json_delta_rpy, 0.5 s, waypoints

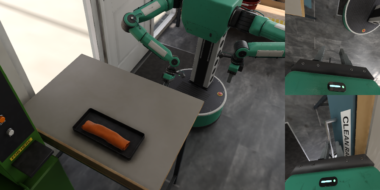R 538 -14 715, 56 6 -82, 82 11 57, 22. L 376 329 910, 0 0 -100, -99 -10 0, 50. Base. Camera 1532 536 1941, -54 -39 -75, -59 81 0

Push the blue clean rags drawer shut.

{"right": {"position": {"x": -4.1, "y": -0.9, "z": -0.1}, "rotation": {"roll": 0.3, "pitch": -0.4, "yaw": 0.0}, "grip": 0.24}, "left": {"position": {"x": -1.2, "y": -0.1, "z": 0.6}, "rotation": {"roll": 0.0, "pitch": -0.1, "yaw": 0.0}}, "base": {"forward": -0.3, "left": -0.1, "turn_left": 0.0}}
